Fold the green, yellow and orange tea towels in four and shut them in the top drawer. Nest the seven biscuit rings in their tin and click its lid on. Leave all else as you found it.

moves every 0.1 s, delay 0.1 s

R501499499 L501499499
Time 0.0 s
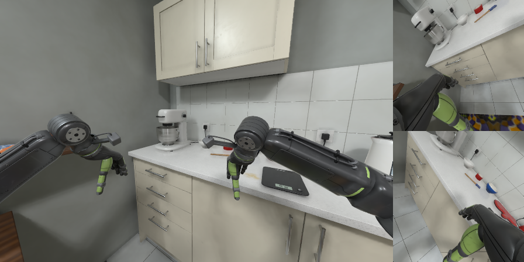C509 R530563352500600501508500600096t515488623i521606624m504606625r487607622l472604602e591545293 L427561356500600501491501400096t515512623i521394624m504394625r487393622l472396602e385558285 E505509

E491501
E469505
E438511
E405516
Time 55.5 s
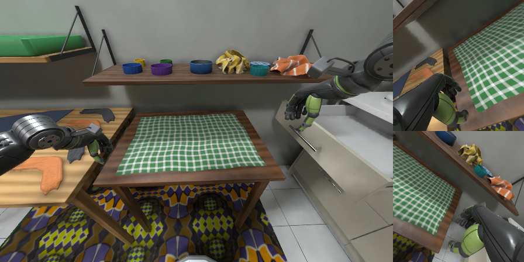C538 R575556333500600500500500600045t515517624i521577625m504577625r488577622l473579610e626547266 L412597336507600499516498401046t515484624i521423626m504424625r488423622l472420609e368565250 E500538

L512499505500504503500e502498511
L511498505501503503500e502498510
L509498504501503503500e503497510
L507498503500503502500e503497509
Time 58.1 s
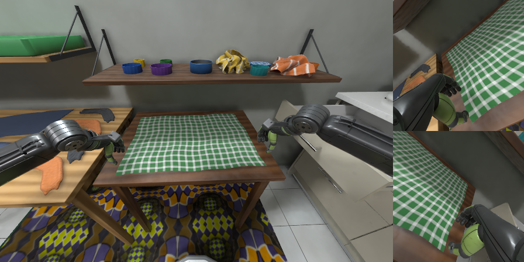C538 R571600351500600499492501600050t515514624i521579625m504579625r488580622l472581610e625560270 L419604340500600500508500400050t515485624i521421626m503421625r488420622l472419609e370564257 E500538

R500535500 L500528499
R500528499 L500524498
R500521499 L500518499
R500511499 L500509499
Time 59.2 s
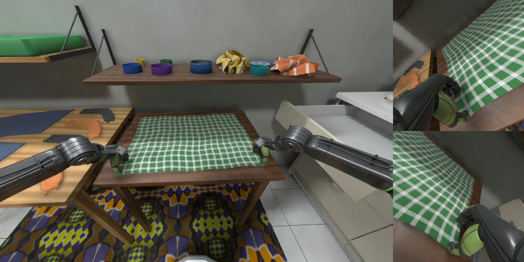C538 R571617352500600500492500600050t515514624i521579625m504579625r488580622l472581610e624567269 L419617340500600500508500400050t515485624i521421626m503421625r488420622l472419609e370567256 E500538

hold
hold
R500500499
R500502499 L500501499
R500503499 L500502499
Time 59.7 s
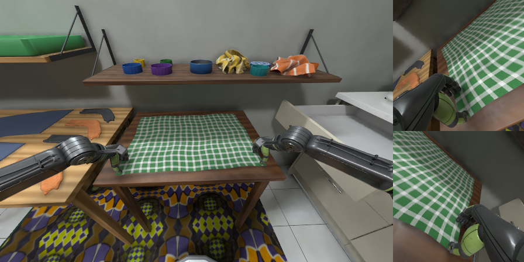C538 R571617352500600500492500600050t515514624i521579625m504579625r488580622l472581610e624567269 L419617340500600500508500400050t515485624i521421626m503421625r488420622l472419609e370567256 E500538

R500502499 L500503499
R500502499 L500503499
R500502499 L500503499
R501503500 L500502499
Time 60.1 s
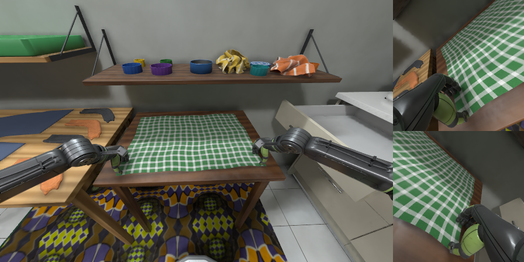C538 R571618352500600500492500600050t515514624i521579625m504579625r488580622l472581610e624567269 L419618340500600500508500400050t515485624i521421626m503421625r488420622l472419609e370568256 E500538

R500503500 L501502499
R500502499 L501502500
R500502499 L500502500
R500503499 L500503499m501500500
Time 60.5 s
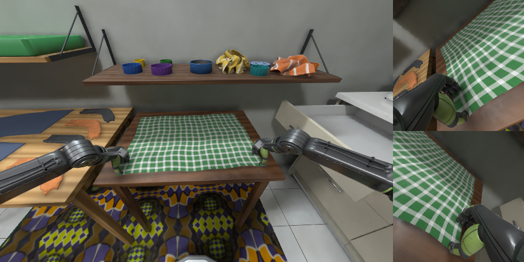C538 R571620352500600500492500600050t515514624i521579625m504579625r488580622l472581610e624568269 L419620340500600501508501400049t515485624i521421626m503421625r488420622l472419609e370568257 E500538

R500503499
L500503499
R500504499 Lm500499501
Li499499500
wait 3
Rt500505500i500495500m500495500r500495500l500497500 L500504499t500495501i500505500m500504501r500505500l500505500
R500503499 Lt500495500m500505500
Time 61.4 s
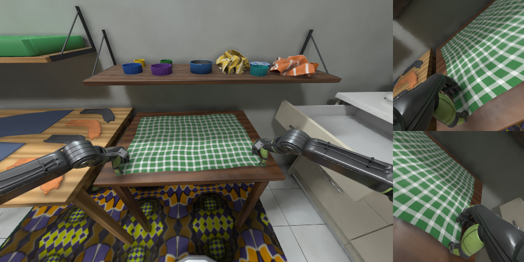C538 R571620352500600501492499600050t515514624i521579625m504579625r488580622l472581610e624568270 L419620340500600502508502400050t515485624i521421625m504421625r488420622l472419609e370568257 E500538

Rt500505500i500495500r500495500l500497500 Li500505500r500505500l500505500
Rt500505500i500495500m500495500r500495500l500497500 L500503499t500495500i500506500m500505500r500505500l500505500
R500504499i500495500r500495500l500497500 Lt500496500m500505500r500505500l500505500
Rt500499500i500495500m500496500r500494500l500497500 Lt500496500i500506500r500505500l500505500
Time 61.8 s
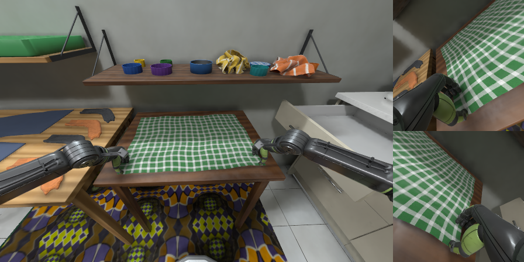C538 R571620352500600501492499600041t515518624i521574625m504574625r488573622l472578610e624568270 L419620340500600501508501400040t515481624i521426626m504426625r488427622l472425609e370568257 E500538

Ri500495500m500496500r500494500l500496500 Lt500495500i500506500m500505500r500505500l500505500
R501503499i500495500m500496500r500494500l500496500 L499504499i500506500m500504500r500505500l500505500
Ri500495500m500496500r500494500l500496500 Lt500495500i500507500m500505500r500505500l500505500
Ri500495500m500496500r500494500l500496500 L499503498t500495500i500507500m500505500r500505500l500505500
